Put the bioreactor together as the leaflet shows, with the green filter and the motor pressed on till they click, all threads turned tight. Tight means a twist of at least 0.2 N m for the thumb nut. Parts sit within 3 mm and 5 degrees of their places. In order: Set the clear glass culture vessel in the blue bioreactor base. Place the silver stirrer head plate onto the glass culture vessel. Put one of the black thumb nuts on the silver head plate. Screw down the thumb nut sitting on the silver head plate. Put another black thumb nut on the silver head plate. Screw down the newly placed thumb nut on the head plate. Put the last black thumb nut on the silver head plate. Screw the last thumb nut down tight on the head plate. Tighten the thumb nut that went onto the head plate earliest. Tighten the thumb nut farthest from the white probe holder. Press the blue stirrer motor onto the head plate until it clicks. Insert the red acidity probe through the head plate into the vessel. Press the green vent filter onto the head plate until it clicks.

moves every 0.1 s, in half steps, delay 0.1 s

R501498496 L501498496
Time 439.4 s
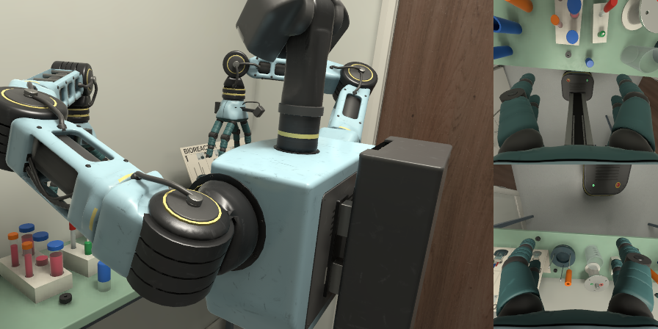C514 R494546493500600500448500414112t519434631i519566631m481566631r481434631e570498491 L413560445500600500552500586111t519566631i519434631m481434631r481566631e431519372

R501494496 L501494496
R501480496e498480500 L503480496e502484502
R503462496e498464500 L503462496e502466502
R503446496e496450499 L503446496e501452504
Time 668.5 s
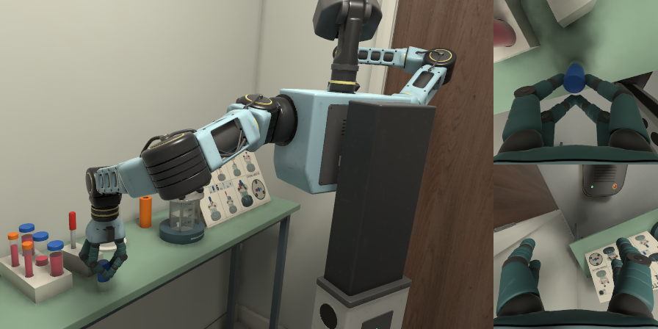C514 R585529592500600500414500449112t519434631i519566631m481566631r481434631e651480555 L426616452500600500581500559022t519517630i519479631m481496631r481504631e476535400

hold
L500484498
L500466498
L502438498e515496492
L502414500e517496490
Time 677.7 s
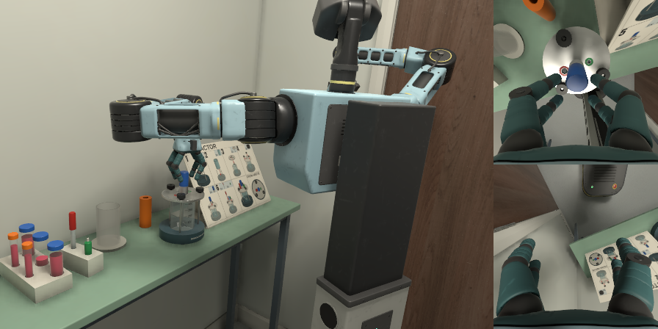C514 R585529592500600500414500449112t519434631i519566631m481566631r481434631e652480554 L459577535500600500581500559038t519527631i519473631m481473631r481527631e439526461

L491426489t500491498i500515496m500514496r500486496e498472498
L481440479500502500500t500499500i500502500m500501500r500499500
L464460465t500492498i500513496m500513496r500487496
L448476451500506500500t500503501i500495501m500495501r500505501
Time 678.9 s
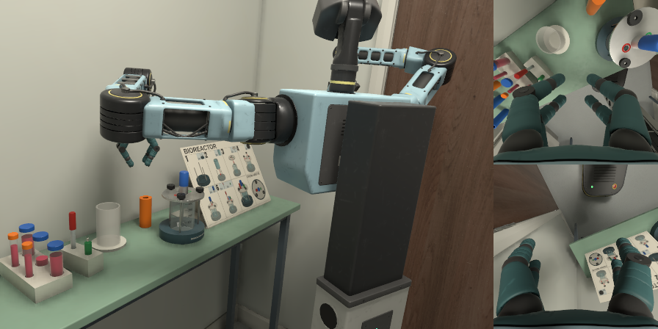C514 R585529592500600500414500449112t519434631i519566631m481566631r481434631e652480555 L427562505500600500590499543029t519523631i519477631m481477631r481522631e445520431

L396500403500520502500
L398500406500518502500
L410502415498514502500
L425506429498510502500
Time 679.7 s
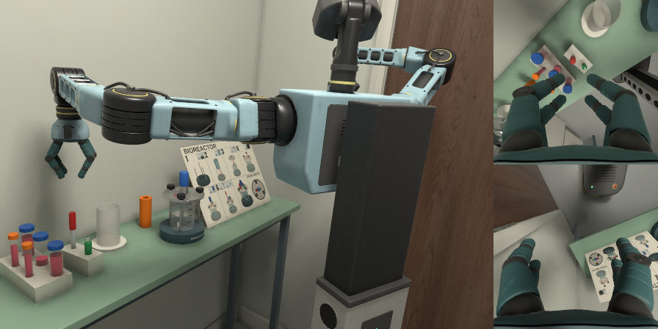C514 R584529592500600500414500449112t519434631i519566631m481566631r481434631e652480555 L396565477501600500596499527029t519523631i519477631m481477631r481522631e449519423

L497582496
L500576498
L502558498
L504540499
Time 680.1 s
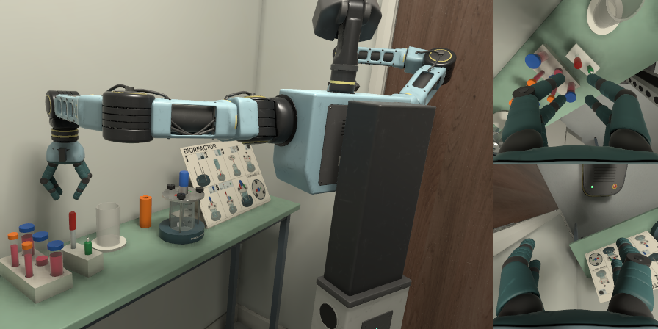C514 R584529592500600500414500449112t519434631i519566631m481566631r481434631e652480555 L394579475500600500596500527029t519523631i519477631m481477631r481522631e449519423

L504524499
L504514501
L502506500
hold
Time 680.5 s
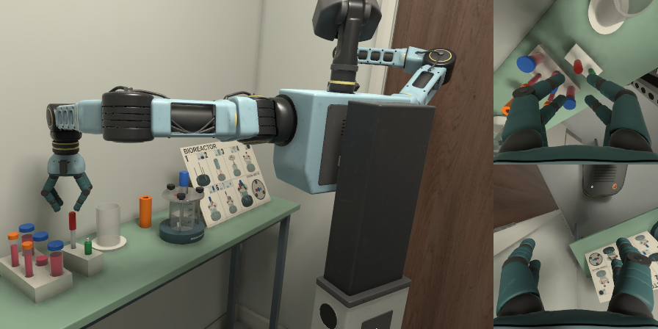C514 R584529592500600500414500449112t519434631i519566631m481566631r481434631e652480555 L394585475500600500596500527029t519523631i519477631m481477631r481522631e449520423

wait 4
L504498499
hold
hold
hold
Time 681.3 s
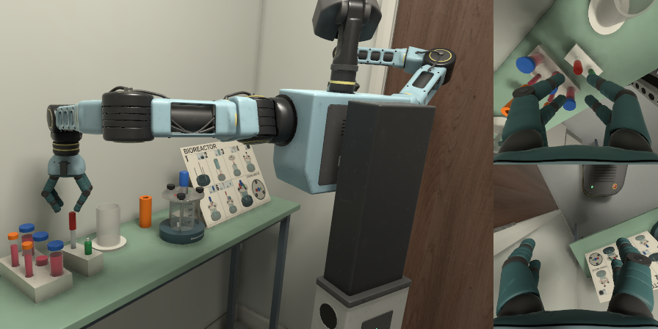C514 R584529592500600500414500449112t519434631i519566631m481566631r481434631e652480555 L394586475500600500596500527029t519523631i519477631m481477631r481522631e449520423

L504504501500510500500
L504512503500520500500
L504524503500522500500
L502534502500518500500
L502536500
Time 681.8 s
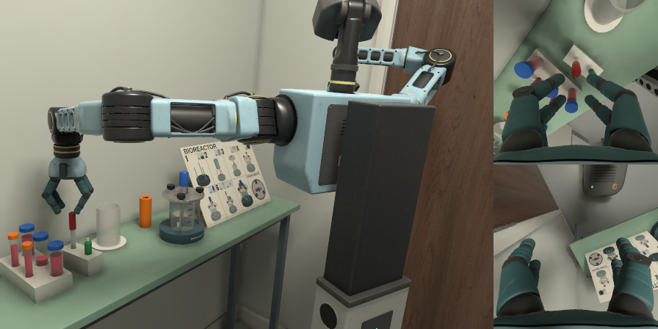C514 R585529592500600500414500449112t519434631i519566631m481566631r481434631e652480555 L394588476500600500598500518029t519523631i519477631m481477631r481522631e449520423

L502530498
L502518498
L504512499
hold
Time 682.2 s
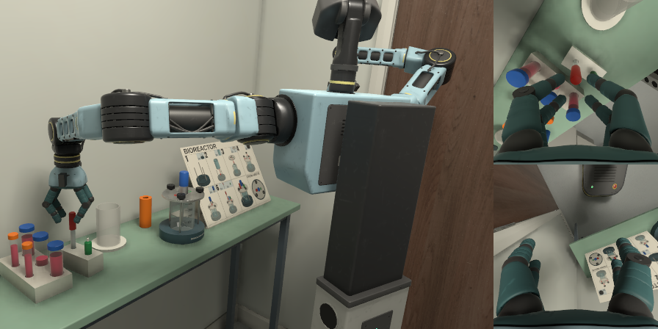C514 R584529592500600500414500449112t519434631i519566631m481566631r481434631e652480555 L394594476500600500599500514029t519523631i519477631m481477631r481522631e448520424

hold
hold
Lt500494500i500506500m500505500r500496500
Lt500490500i500510500m500510500
Lt500495500i500505500m500505500r500495500
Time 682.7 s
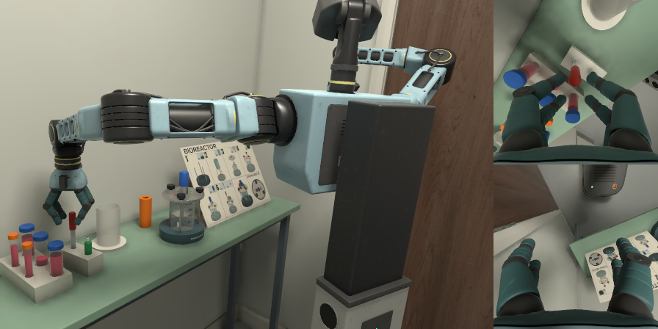C514 R584529592500600500414500449112t519434631i519566631m481566631r481434631e652480555 L395595476500600500599500514027t519522631i519478631m481478631r481522631e448521424

Lt500495500i500505500m500505500r500496500
Lm500503500r500496500
Lt500499500i500501500r500496500
Lt500487494i500520491m500518492r500482492
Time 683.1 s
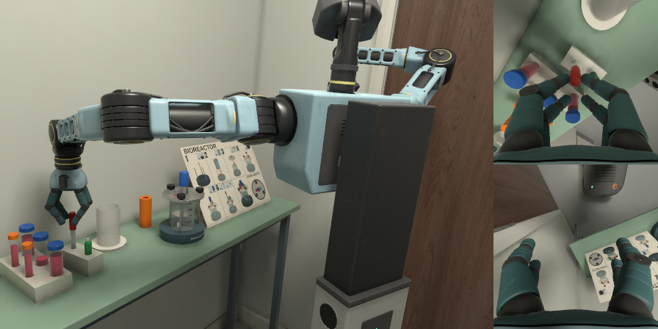C514 R584529592500600500414500449112t519434631i519566631m481566631r481434631e652480555 L395595476500600500599500514014t519514631i519484632m481486631r481516631e448521424

Lt500476487i500536478m500533479r500467480
Lt500476486i500537475m500531478r500469479
Lt500480490i500532481m500520487r500480488
Lt500482491i500529483m500518489r500483489
Lt500483492i500528484m500517490r500483490
Lt500484492i500527485m500516490r500484491
Lm500516491
L502496500t500484493i500526486m500515491r500485492
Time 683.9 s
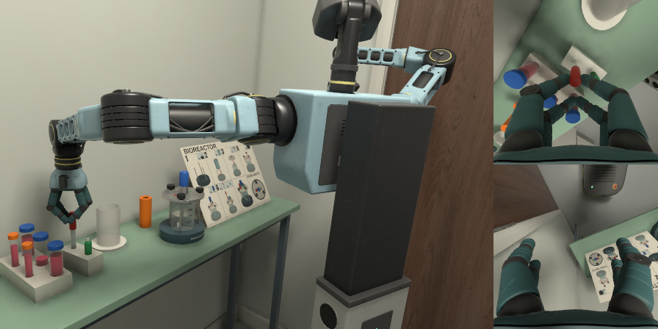C514 R584529592500600500414500449112t519434631i519566631m481566631r481434631e652480555 L395595476500600500599500514010t519513630i519486631m481496627r481506627e448521424

L502482500i500527486
L502464498
L502438498
L502412498500502500500
